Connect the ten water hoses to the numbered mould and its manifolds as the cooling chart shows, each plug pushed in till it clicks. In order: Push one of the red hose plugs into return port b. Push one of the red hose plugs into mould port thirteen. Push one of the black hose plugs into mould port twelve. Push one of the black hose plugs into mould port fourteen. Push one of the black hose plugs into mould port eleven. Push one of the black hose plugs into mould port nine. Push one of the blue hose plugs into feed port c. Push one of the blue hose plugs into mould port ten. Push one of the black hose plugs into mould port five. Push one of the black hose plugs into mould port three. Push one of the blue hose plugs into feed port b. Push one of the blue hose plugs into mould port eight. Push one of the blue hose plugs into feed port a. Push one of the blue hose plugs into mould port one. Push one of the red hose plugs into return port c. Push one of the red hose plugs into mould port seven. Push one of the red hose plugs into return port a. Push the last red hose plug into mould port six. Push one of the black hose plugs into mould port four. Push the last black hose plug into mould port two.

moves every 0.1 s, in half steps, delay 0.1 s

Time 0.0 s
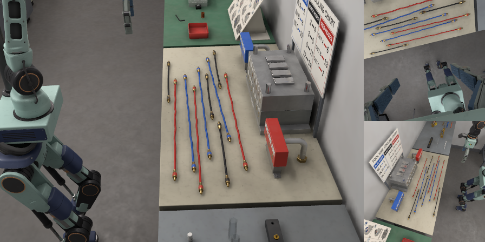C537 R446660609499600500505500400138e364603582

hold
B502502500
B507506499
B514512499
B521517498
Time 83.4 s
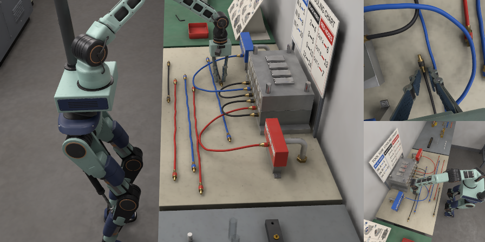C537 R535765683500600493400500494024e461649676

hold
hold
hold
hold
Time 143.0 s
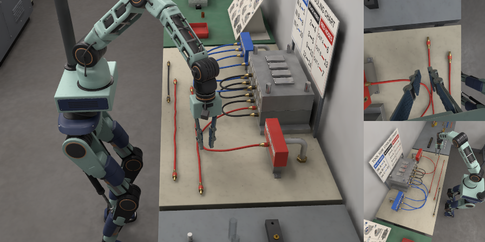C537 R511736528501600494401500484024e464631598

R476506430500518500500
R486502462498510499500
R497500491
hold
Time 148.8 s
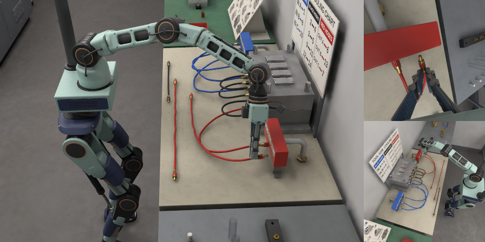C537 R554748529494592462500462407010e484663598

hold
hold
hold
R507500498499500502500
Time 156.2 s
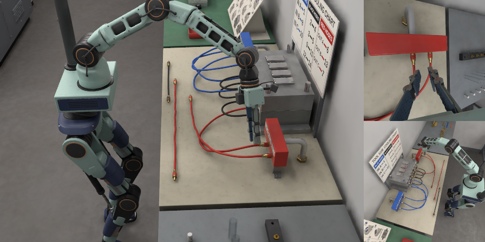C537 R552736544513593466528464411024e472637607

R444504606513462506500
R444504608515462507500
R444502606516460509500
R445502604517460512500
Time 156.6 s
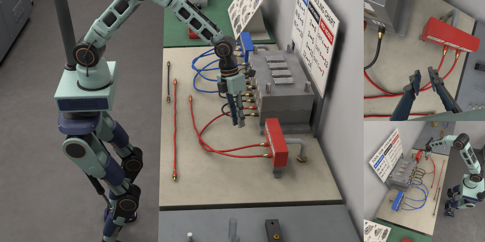C537 R540737568518596480555473421024e459622611

R445504604517460514500
R446504607517460514500
R446502607514462515500e469478513
R447502605512462514500
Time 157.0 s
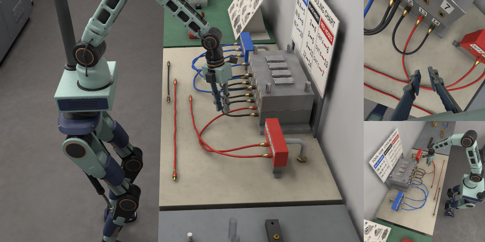C537 R529737588514599493576484437024e451617612

R448502607512460514500
R448502607510460514500
R448504607507462512500
R448502609505460510500
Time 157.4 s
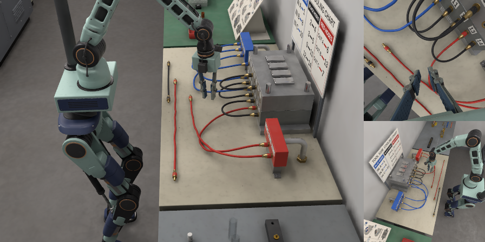C537 R515737614505600503594497466024e443612617

R446502607504462507500
R447500603503462503500
R455500591504466501500
R466500571504474501500
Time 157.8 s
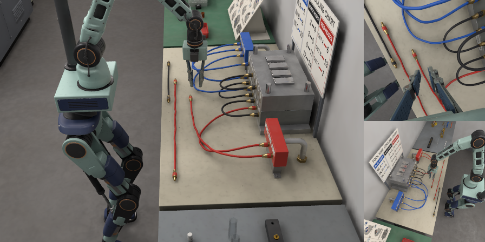C537 R503737636501600505600499494024e438609622

R481502542501486502500
R493502517501494502500
hold
hold
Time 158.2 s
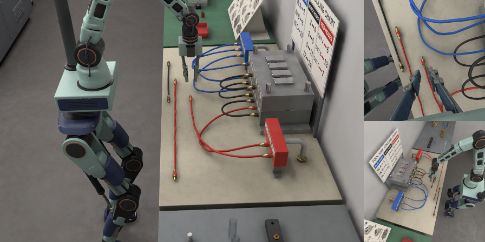C537 R500737642500600506600500501024e437609623

R499526491502500499500
R496556486504500499500
R496574484504500499500
R497582489
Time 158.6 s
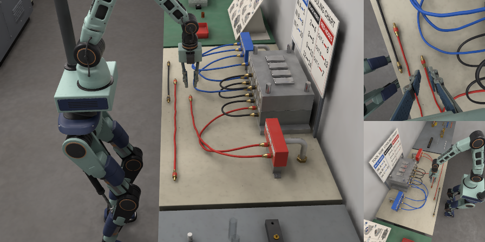C537 R500748640500600509600500501024e443612621

R498578493
R501566496
R499552498
R498536499
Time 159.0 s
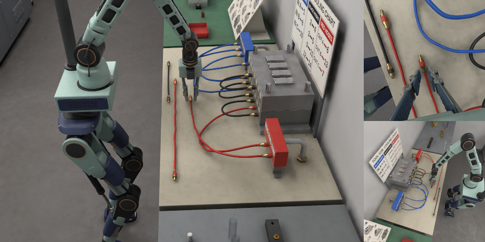C537 R500762638500600509600500501024e453617620

R500516500
R500504500502500501500
hold
hold
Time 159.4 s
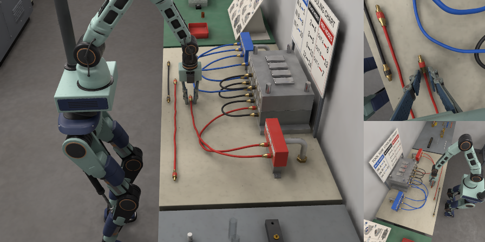C537 R500765638499600510600500501024e456620620

R500504500500500500490
R500504500500500500490
R500504500501500498490
R502502501501500498482
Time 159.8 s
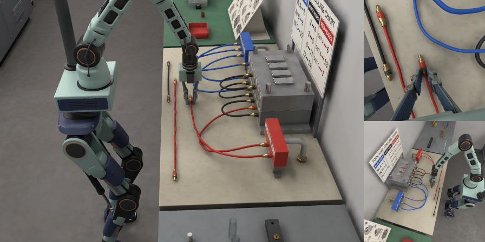C537 R499765638500600510600500501015e456620620

hold
hold
hold
hold
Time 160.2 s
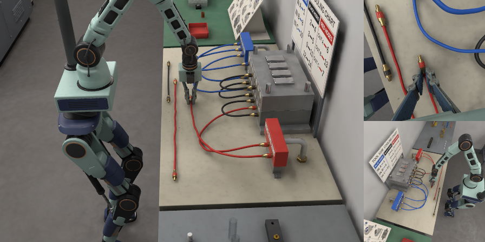C537 R500765638500600510600500501009e456620620

R500496500
R500472500500504500500
R502442499500512500500
R512418487500524500500
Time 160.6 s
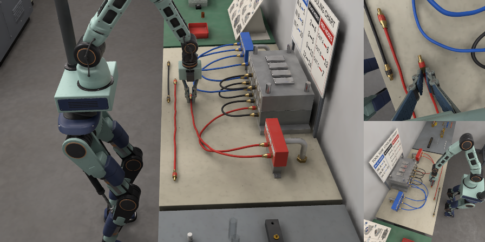C537 R500761638501600510600500499009e454618620

R527414475500538500500
R543432461499548502500e470484510
R555456450499556502500
R561470444500560500500
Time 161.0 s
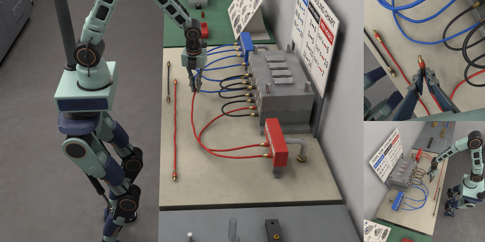C537 R509744631503600509593500463009e444612621

R562472440500560500500
R562472442498558499500
R561472444498560499500
R561474444499560498500
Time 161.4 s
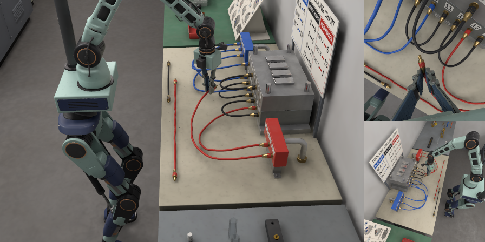C537 R521738620506600507571500430009e447614620

R562474442499560498500
R559474443498558499500
R563476444499558498500
R568490448499554498500
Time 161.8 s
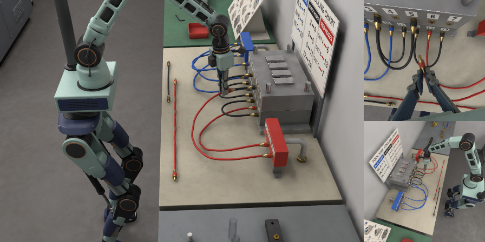C537 R537732606508600502528500404009e455619620

R569508454500548500500
R559524470500534500500
R543528484499518498500
R521516494
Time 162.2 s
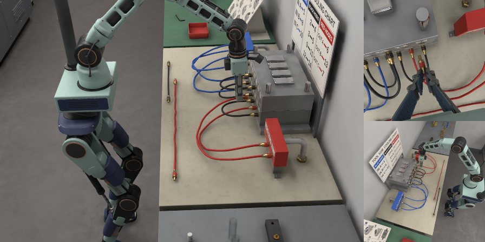C537 R550736599508600500501500400009e466629619

R506504500499502498500
hold
hold
hold
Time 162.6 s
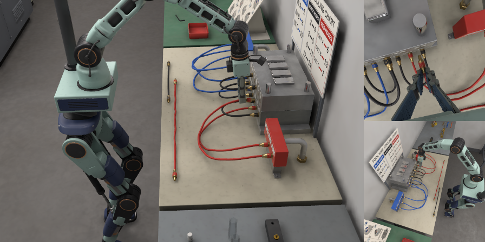C537 R550736599509600499500499400009e467629620

R507500492
R515500484502498499500
R519500485
R517500493
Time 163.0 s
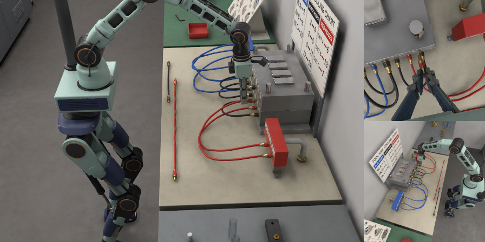C537 R553736597509600501501500400009e468631618

R517500499
R519500500
R519498500
R521498498499500498500
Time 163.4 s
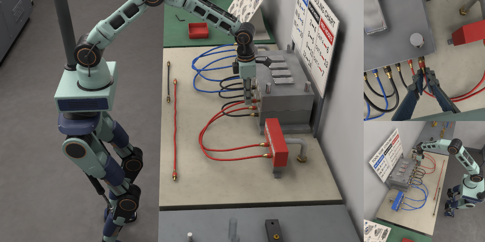C537 R556736597509600501501501400009e471634617

R527498500
R530496499499502496500
R536496499
R540496498499500491500
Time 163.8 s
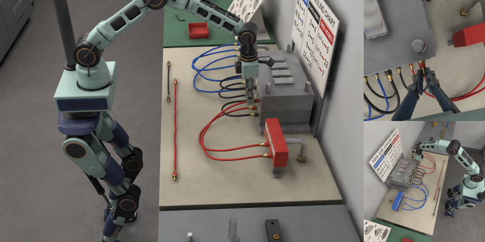C537 R558736597508600501501500400009e473637617

R534496498
R532496499
R515498498499500491500
R498500499500500494500
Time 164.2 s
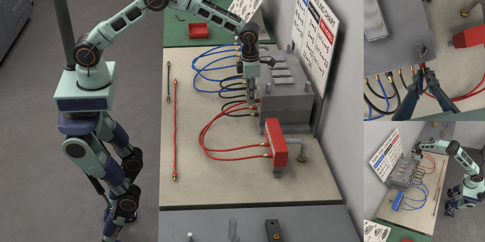C537 R559736597507600500501500400009e474638617

R494500498
hold
hold
R498498499500500500514
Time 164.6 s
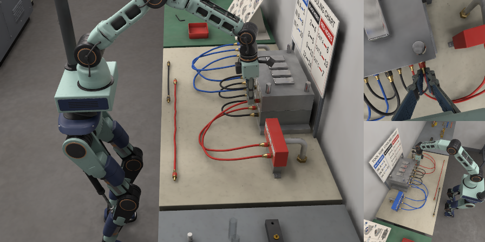C537 R559736597510600501501500400009e472635617

R500498500498500499500
hold
R500494500500502500500
R494468494500512500500
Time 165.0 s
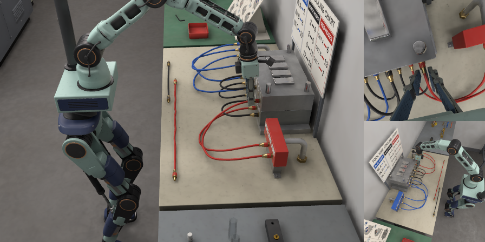C537 R558736597510600500501500400024e472635618

R482446484500524500500
R451456462500538500500
R425480437502550501500
R412498425502554501500
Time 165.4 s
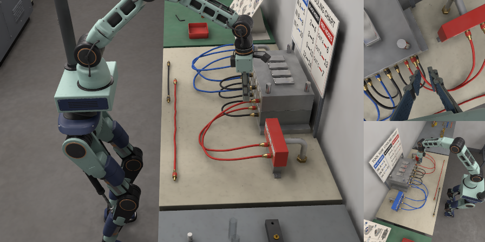C537 R549727588510600497473500404023e464627618

R411510422499550502500
R412516425499550502500
R410514424501550502500
R408514424501550502500e480484492
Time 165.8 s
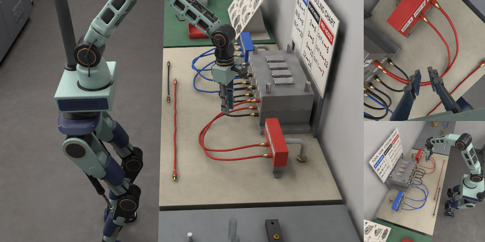C537 R529730571507600495438500421023e457621615

R410514424501550502500
R412514427499550502500
R411514422499550502500
R408514424502550501500
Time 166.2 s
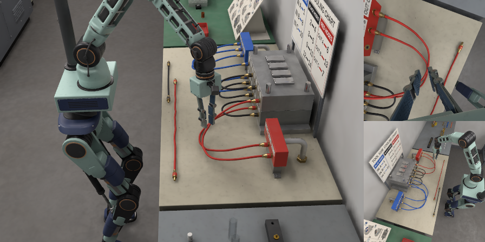C537 R510733553504600493413500451023e453618611

R410514424500550500500
R412514425499548502500
R417512430501546502500
R430510441500538500500
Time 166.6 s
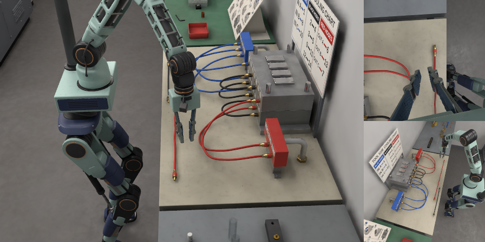C537 R491736537501600493401500486023e452619605

R446508456500528500500
R471506479499516502500
R492502493
hold
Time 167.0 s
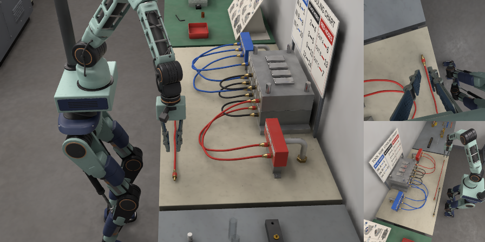C537 R484738530500600493400500500023e452620602

hold
R501528502
R502556507
R502576507
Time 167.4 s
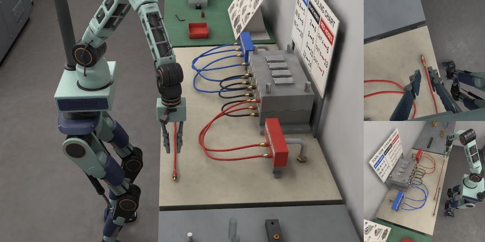C537 R484744531499600493400499500023e454622600

R503580505499500498500
R501580504
R499568504
R499552502
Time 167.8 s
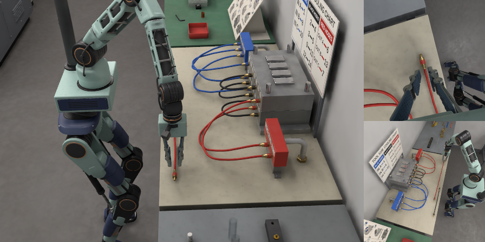C537 R484761532500600493400500500023e460629595

R500534500
R500518500
hold
hold
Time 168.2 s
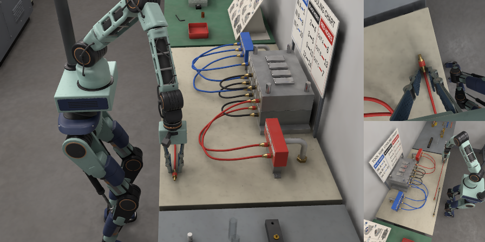C537 R484765532500600493400500500023e462631593

R500502500500500500490
R500502500500500500490
R500502500500500500479
hold
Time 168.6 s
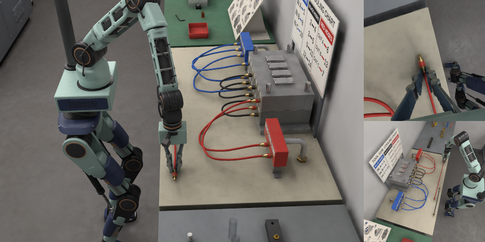C537 R484765532500600493400500500012e462631593

hold
hold
R502484501500498500500
R502456501499492502500
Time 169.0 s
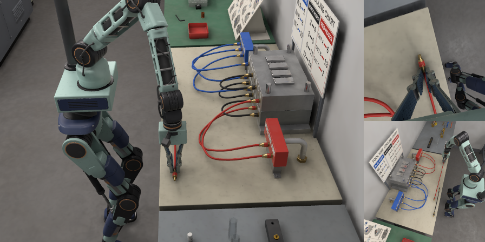C537 R484764532501600493400501499009e461630593

R511430505499482502500
R527416513500468500500
R548430521502456501500
R570456530501448502500e499492523
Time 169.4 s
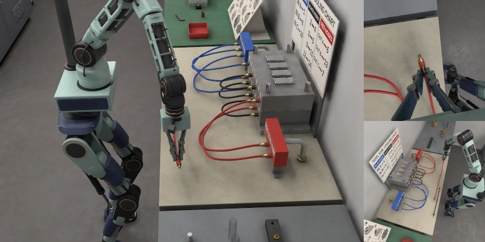C537 R490748535502600493403501476009e455623599

R584480534499444502500
R587488537500440500500
R585488537500440500500
R583488536500442500500
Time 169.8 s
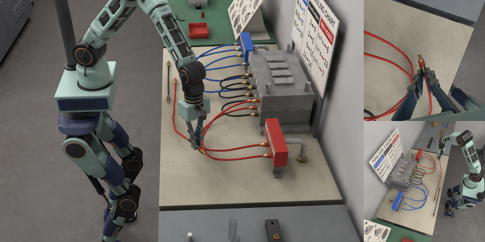C537 R508744543504600494423499436009e458624602

R587488537500442500500
R585488537502442501500
R583488536501442498500
R585488537501440498500
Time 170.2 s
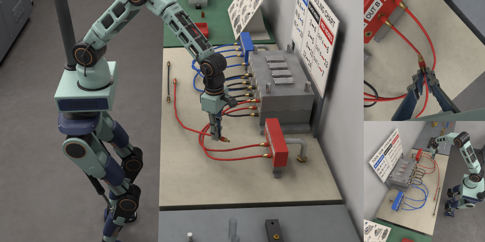C537 R527742552506600497459500409009e462628601

R586498535500444500500
R587514531500450500500
R578526526501462498500
R556530515501476498500
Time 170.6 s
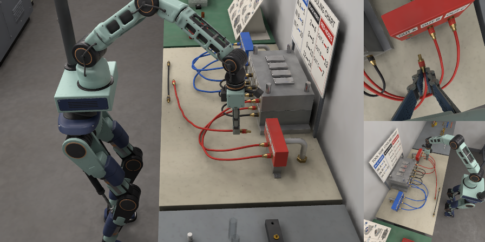C537 R543743559506600499492500400009e468635600

R534524506501488498500
R512512502
hold
hold
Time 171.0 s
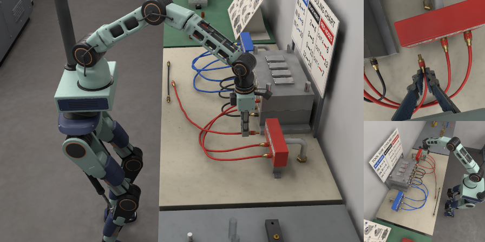C537 R550747560507600500500500400009e473642598

hold
R516498490
R528498484498498499500
R526500485
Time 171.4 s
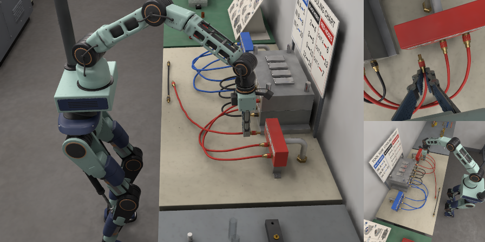C537 R553747559507600500501500400009e475645597

R519500493
R518498497
R517500499
R519500500501500498500
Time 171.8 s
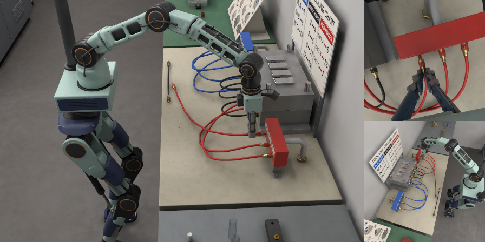C537 R556747558507600500501500400009e477649596

R523498501
R527498500499500496500
R529496501
R535494500500500494500
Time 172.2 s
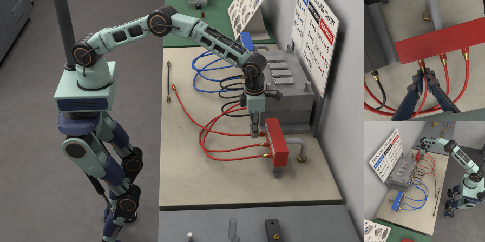C537 R558747557506600500501500400010e479653595

R539496502
R533496502
R527496500
R510498501
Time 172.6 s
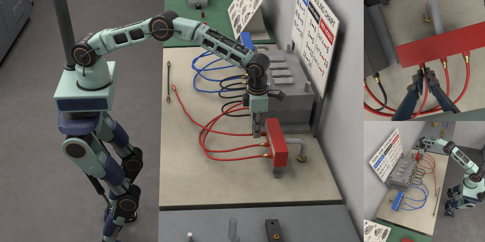C537 R560747558505600500501500400009e480656594

R496498501498500493500
R491498501
R494498500500500500500
R494498500
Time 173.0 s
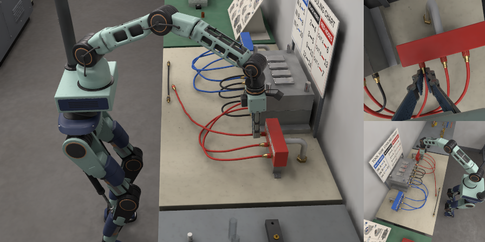C537 R560747558509600499501499400009e478651596

hold
R494498500501500502514
R496498501
R500498500502500501500
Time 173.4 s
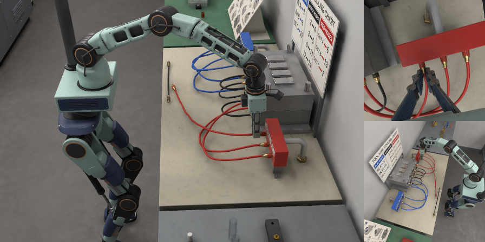C537 R559747558508600500501500400013e478652595

R504498499
R502494501500498500500
R495466509500488500500
R485442522500476500500
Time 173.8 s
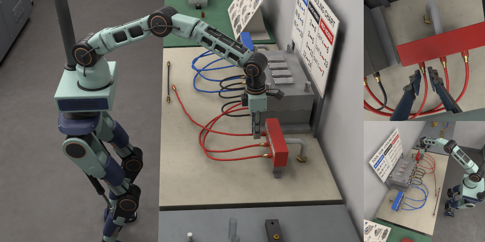C537 R559745558508600501503500400024e478652595

R463446551500464500500
R444468581499454502500
R434486599499452502500
R431498600501454502500e448428547
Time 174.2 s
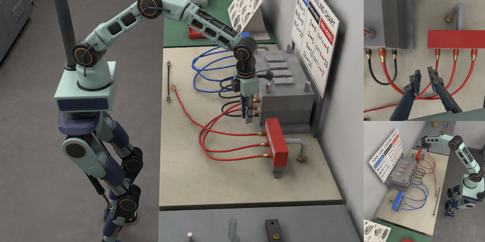C537 R548735574508600502536499407024e467632602

R429502602501454502500
R429502602501454502500
R428502604501454502500
R429502602499456502500
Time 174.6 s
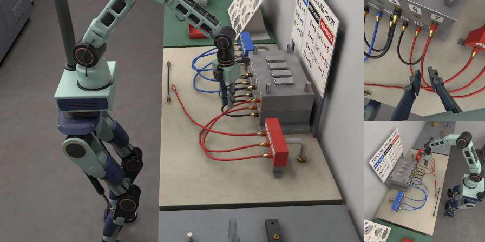C537 R532736596506600505566499425024e455620611

R430502604501454502500
R431502602501456504500
R431502602501456504500
R431502602499454502500
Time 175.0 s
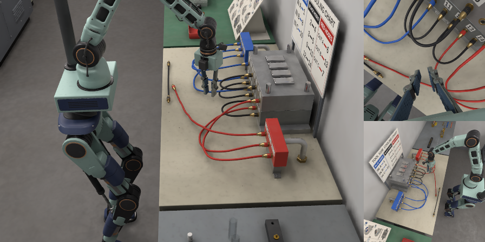C537 R517736616504600506586500448024e446613616

R430502600499454502500
R429502602501456502500
R431502602501456502500
R431502602501454502500
